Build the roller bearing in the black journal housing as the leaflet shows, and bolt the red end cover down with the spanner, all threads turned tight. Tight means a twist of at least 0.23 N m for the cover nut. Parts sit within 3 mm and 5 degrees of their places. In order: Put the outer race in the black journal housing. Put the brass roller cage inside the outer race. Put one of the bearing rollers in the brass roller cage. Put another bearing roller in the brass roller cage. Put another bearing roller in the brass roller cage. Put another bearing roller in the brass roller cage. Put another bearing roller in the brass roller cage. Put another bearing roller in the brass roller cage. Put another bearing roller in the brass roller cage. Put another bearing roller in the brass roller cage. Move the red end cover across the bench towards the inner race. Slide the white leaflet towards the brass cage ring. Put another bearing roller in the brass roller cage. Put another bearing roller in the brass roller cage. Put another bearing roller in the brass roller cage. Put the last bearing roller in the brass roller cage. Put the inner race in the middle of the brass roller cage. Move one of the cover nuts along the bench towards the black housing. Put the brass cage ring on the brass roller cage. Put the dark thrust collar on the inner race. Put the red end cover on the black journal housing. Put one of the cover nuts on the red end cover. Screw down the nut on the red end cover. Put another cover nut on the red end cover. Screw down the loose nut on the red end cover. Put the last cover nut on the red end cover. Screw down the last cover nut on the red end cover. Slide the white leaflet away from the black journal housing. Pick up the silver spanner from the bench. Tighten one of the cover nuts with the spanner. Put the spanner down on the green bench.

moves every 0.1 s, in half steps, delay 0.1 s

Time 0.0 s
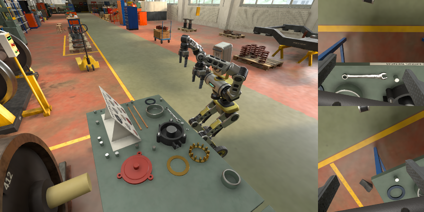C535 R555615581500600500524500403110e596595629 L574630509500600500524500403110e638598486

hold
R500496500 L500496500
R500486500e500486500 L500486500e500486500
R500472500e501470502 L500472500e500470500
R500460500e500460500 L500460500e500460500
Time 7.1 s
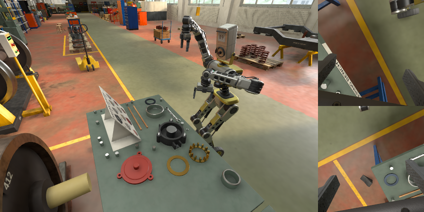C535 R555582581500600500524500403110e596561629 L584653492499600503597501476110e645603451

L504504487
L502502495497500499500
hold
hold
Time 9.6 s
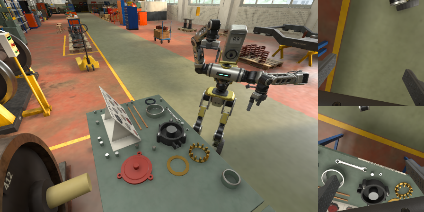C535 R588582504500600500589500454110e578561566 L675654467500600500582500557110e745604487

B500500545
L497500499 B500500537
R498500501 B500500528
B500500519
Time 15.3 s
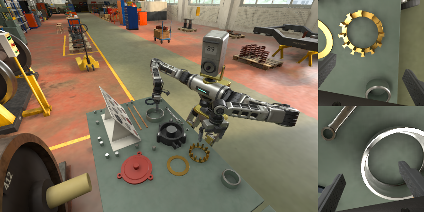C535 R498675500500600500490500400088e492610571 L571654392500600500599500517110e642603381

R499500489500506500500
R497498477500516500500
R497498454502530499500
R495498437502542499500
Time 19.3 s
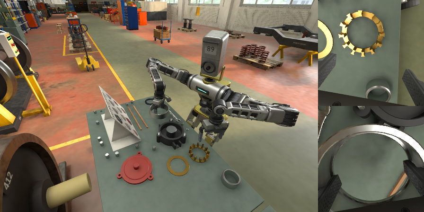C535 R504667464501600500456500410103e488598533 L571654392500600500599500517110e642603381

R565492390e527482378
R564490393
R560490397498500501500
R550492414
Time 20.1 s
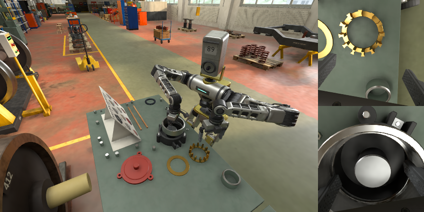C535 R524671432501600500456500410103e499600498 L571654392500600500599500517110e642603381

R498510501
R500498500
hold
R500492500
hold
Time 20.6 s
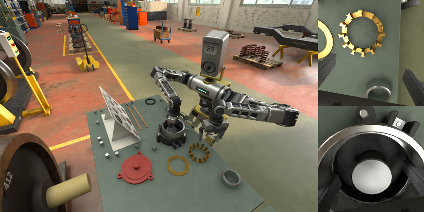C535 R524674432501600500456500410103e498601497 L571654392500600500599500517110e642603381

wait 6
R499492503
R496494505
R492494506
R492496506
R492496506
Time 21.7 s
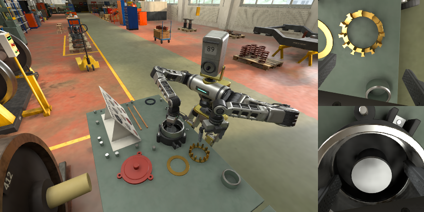C535 R522674433501600500456500410103e497601498 L571654392500600500599500517110e642603381

R496498505501500502500
R498500501
R503502501
R501502502
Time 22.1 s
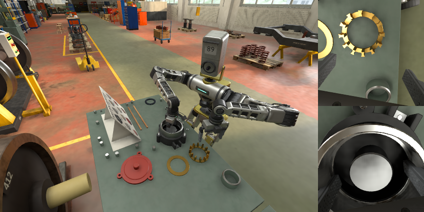C535 R522676433500600500456500410103e497602498 L571654392500600500599500517110e642603381

R500504500
R500502500
R500502500
R500502500
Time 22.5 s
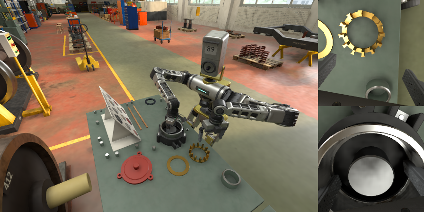C535 R522678433500600500456500410103e497603498 L571654392500600500599500517110e642603381

R500502500
R501502502
R501502502e504494498
R500502500
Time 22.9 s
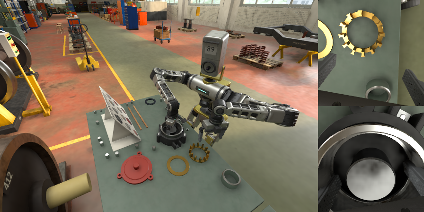C535 R522681433500600500456500410103e497604497 L571654392500600500599500517110e642603381

R500502500
R500502500
R501502502
R501502502
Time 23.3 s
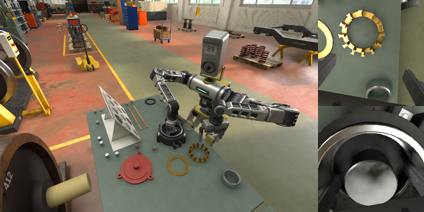C535 R522683433500600500456500410103e497605497 L571654392500600500599500517110e642603381

R500502500
R500502500
R500502500
R500504500
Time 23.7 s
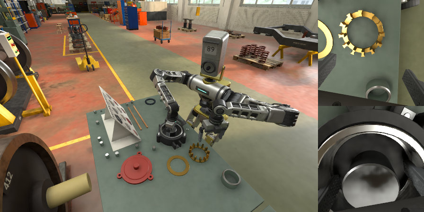C535 R522686433500600500456500410103e497606496 L571654392500600500599500517110e642603381

R500502500
R501504502
hold
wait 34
R503504501498500501490
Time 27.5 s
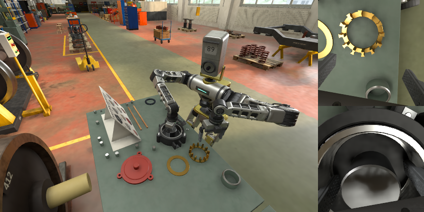C535 R521686433500600500456500410103e497606496 L571654392500600500599500517110e642603381

R503504501498500501490
R500504500500500500496
hold
R500496500
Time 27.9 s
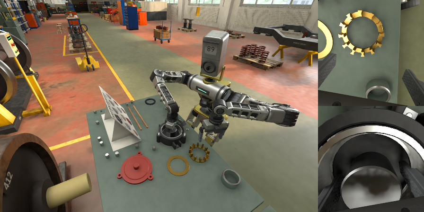C535 R522687433501600500456500410090e497607496 L571654392500600500599500517110e642603381

R501486502
R500462500
R500436500
R500426500 L499504503500498500460
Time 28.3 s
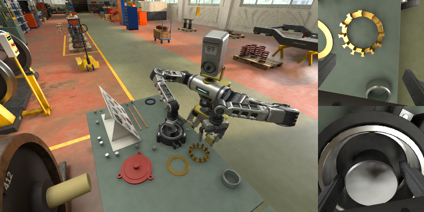C535 R522678433500600500456500410090e497603498 L571654392500600500599500517110e642603381

R499436503 L495510507500496500460
R491456509500504500500 L484526517500490500460
R480480522500510500500 L469550532500480500483
R460496545500518500460e482486548 L460564541500474500500
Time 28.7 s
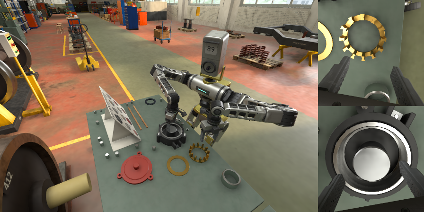C535 R520668436500600500453500412090e496598503 L567660396500600500597500526059e637603380

R439500569500528500460 L457566542500472500500
R426500587500534500460 L465554536500476500500
R420500595500538500480 L480532522501486502500
R420500595500538500500 L491514509501494502500
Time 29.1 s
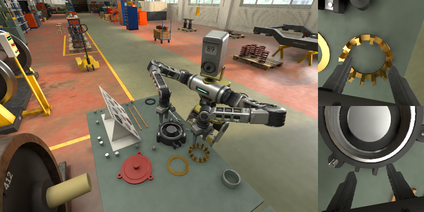C535 R504668454500600499433499426040e489597523 L560671403500600500591500541059e626602379

R419500596503538501500e488504603
R417502597503538501500e496506601
R419500596500538500500e501514598
R419500596500538500500e505520594
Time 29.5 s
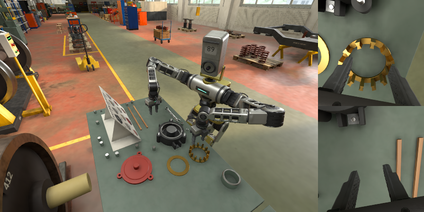C535 R486668475500600499414499448040e488599546 L559672403500600500591500542059e626602379

R419500596502538499500e509528588
R419500596503538501500e510542580
R416500595501538502500
R416500595501538502500
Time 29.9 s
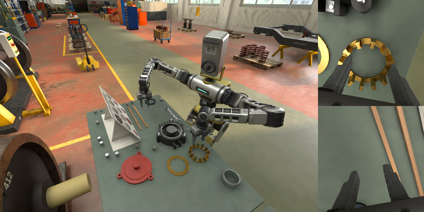C535 R468668496500600499403500476040e490607565 L559672403500600500591500542059e626602379

R416500595502538499500
R419500596502538499500
R417500597501538502500
R419500593501538502500
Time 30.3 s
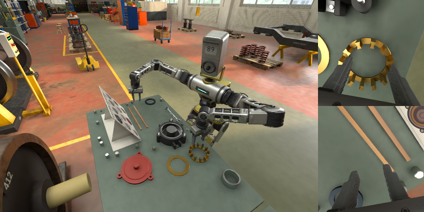C535 R450669517500600499400500505040e494613575 L559672403500600500591500542059e626602379

R425500586501536502500
R440506567501528502500
R461516542503516501500
R478526523503508501500
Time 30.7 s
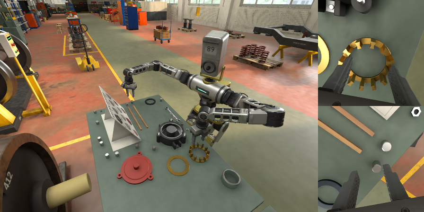C535 R437670532500600499403500526040e494616576 L559672403500600500591500542059e626602379

R490536507
R497534499
R499520498
hold
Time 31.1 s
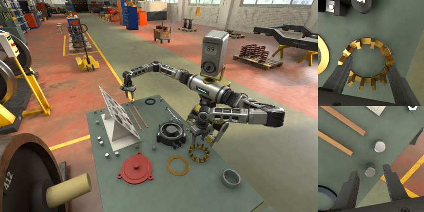C535 R435677533500600500404500527040e494617576 L559672403500600500591500542059e626602379

hold
R502500499
hold
hold
L504506491
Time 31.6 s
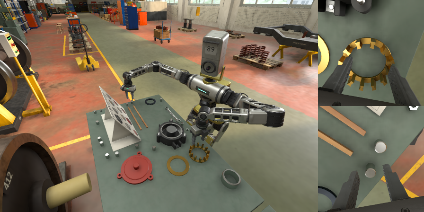C535 R436677533500600500404500527040e494617576 L559672403500600500591500542059e626602379

L508516480500502500500e511504499
L511534469500504500500
L511548465500504500500
L510556475e508540489
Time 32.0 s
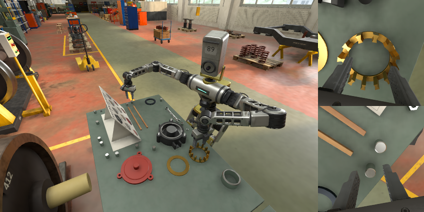C535 R436677533500600500404500527040e494617576 L562679397500600500592500540059e629606378

L503554489e499538489
L501538497
L500520500
L500510500
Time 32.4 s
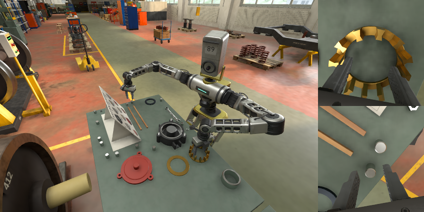C535 R436677533500600500404500527040e494617576 L562688396500600500592500540059e628611376

L500504500500500500521
L500500500
L500498500500498500500
hold
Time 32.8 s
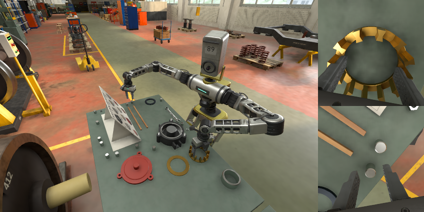C535 R436677533500600500404500527040e494617576 L562688396500600500592500540077e628611376

hold
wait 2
L500490500
L500476500
L498444501
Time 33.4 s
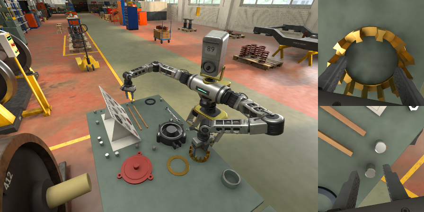C535 R436677533500600500404500527040e494617576 L562686396500600500591499541077e629611376

L496418502
L492406506
L485412514
L462438535498498501500e459458512
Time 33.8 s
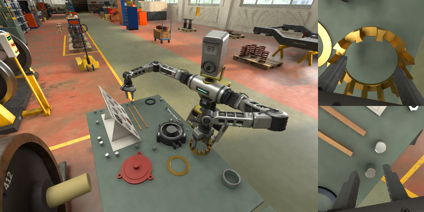C535 R436677533500600500404500527040e494617576 L560668397500600500591500541077e630605378

L439468556e425456516
L421486574500496500500e399464522
L411494581500496500500e388472531
L409498585500496500500e383478540
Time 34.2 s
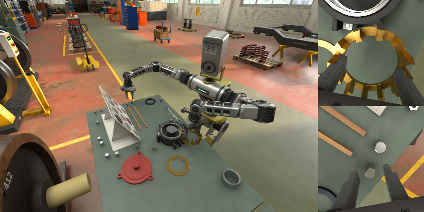C535 R436677533500600500404500527040e494618576 L544664412500600500590500543077e609597383

L410498587e390484548
L415498580501496502500
L424498571
L447504550
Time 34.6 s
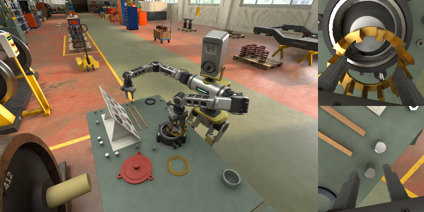C535 R436677533500600500404500527040e494617576 L526664430501600500589500546077e586595394

L471512526
L488520508500498500500
L496524502
L500514500
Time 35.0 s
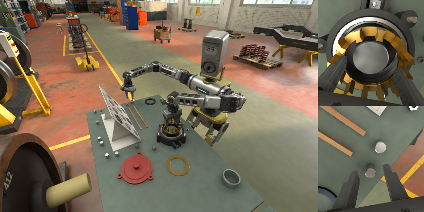C535 R436677533500600500404500527040e494617576 L521669433501600500589499546077e581598396

L502504499
hold
hold
hold
L500498500501502502500
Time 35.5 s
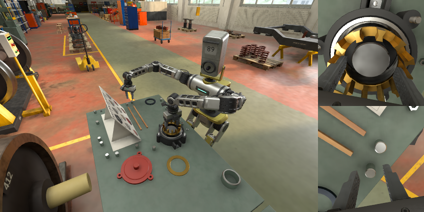C535 R436677533500600500404500527040e494617576 L522670433501600500589499546077e581598396

L497500499
L497504499
L500506500
L500508500
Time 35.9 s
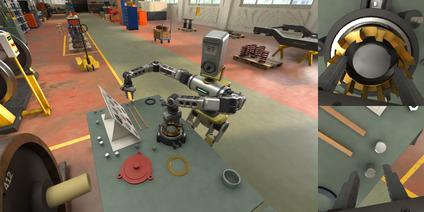C535 R436677533500600500404500527040e494617576 L521671433500600500589500545077e581599396

L500508500
L500508500
L501506502500502500500
L501506502
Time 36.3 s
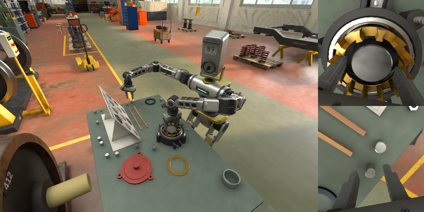C535 R436677533500600500404500527040e494617576 L521674433500600500589500545077e580600395

L500508500
L500508500
L500508500
L500508500
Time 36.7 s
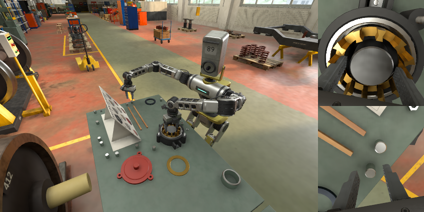C535 R436677533500600500404500527040e494617576 L521676433500600500589500545077e580601395

L500508500
L500506500
L501506502
L501508502
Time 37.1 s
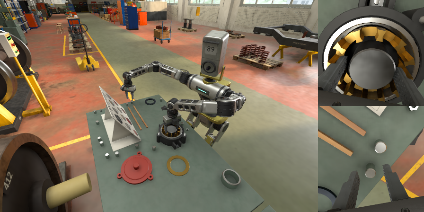C535 R436677533500600500404500527040e494617576 L521678433500600500589500545077e579602395

L500508500
L500506500e499496503
L500506500
L500506500
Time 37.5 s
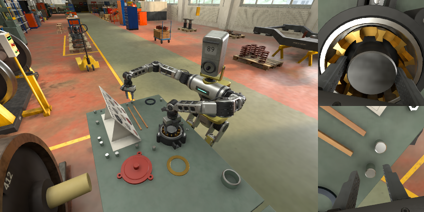C535 R436677533500600500404500527040e494617576 L521681433500600500589500545077e579603396

L502508499
L500508500
L500508500
L500506500
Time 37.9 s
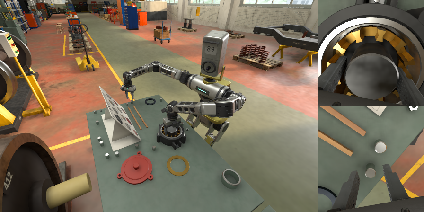C535 R436677533500600500404500527040e494617576 L521683433500600500589500545077e578604395

L500506500
L500506500
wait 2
R502504504 L500506500500500500495
R505510509
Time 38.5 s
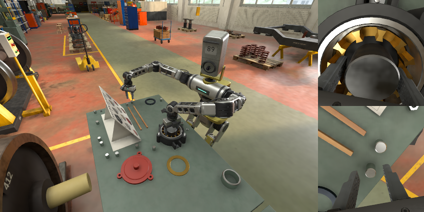C535 R436677533500600500404500527040e494618576 L521684433500600500589500545077e578604396

R509522513499502498500
R510532515 L500502500
R505536511 L500492500
R503534505 L500478500
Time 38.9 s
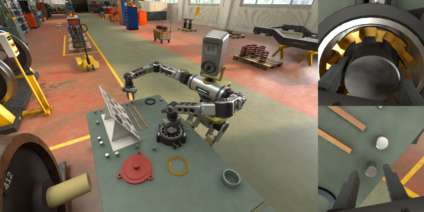C535 R437682536500600500404501528040e495620579 L521684433500600500589500545072e578604396

R501524502 L500450500
R500514500 L500430500
L499438498
R500500500500500500478 L496460493
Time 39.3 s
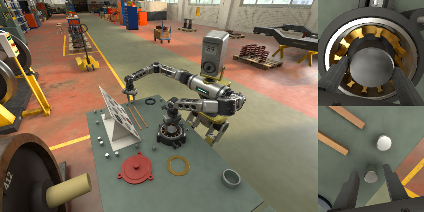C535 R438687536500600500404501528040e495621578 L521673433500600500589500545072e581599396

L485482472
L474494448500502500468
L458500423
L448500403498502501500e490520498
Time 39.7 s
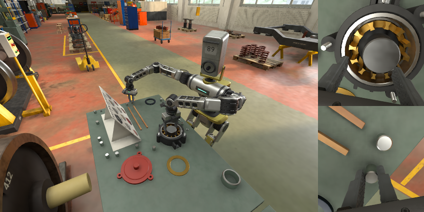C535 R438687536500600500404501528021e495621578 L517669425500600500590500544044e581601394

L441502393498504501500e482524505
R500498500 L442502395500504500500e471532510
R500492500 L453502412
R500478500 L464506435498502501500
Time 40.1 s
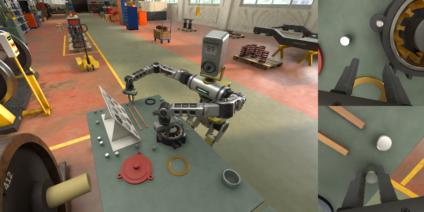C535 R438687536500600500404501528021e495621579 L505669402500600501591500542040e576607396

R500448500 L478520462
R502420499 L490534485
R506408495 L497530495
R515414486 L499520498
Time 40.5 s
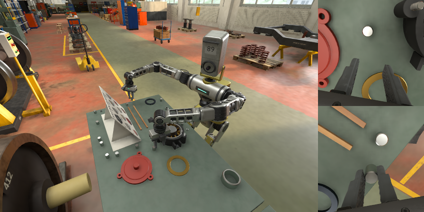C535 R438674536500600499404500528021e496618579 L501674395500600500591500541040e573612397

R535440462 L500510500
R557470440
R573488422
R581496413
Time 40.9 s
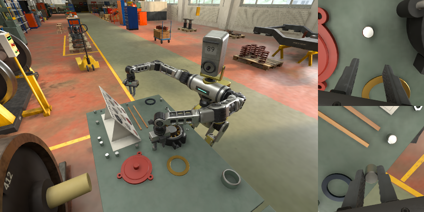C535 R447663526500600500404500528021e496616579 L501676395500600500591500542040e573613397

R586498409
R589500407
R589500407499502498500e482472460
R588500408e481466449
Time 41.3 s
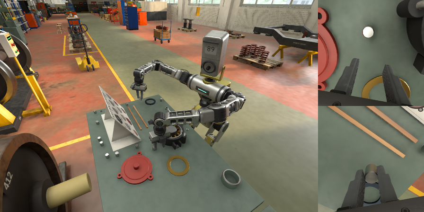C535 R467662506500600500404500528021e492612572 L501676395500600500591500542040e573612397

R588500408e480464438
R588500408
R588498408 L500500500
R589500405498502501500
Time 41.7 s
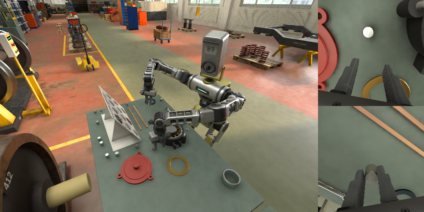C535 R486662486500600500404500528021e488604556 L501676395500600500591500542040e573613397

R589500405e493466398
R587500406e502466394
R588500408e509472390
R588500408e517478388
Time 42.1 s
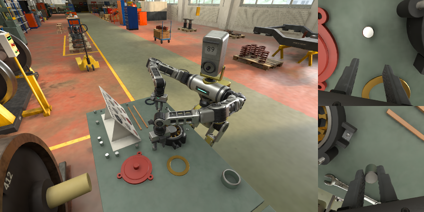C535 R505662466499600500404499529021e488597532 L501676395500600500591500542040e573613397

R582498411e524484393
R572500421499502498500e527490408
R552512444e522498433
R530522467
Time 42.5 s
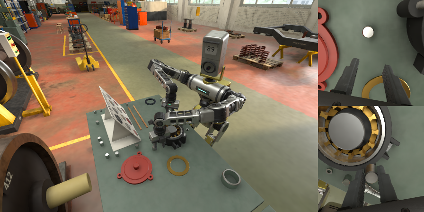C535 R522662448500600500405500530021e493595512 L501676395500600500591500542040e573613397

R512530485
R504536495
R500526500
R498510501
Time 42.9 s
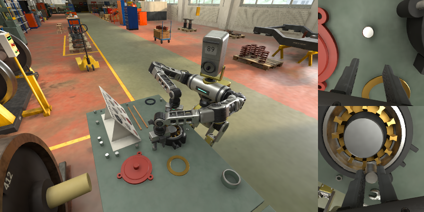C535 R525669446500600500405500530021e494598508 L501676395500600500591500542040e573613397

R500502500
hold
hold
hold
R500504500
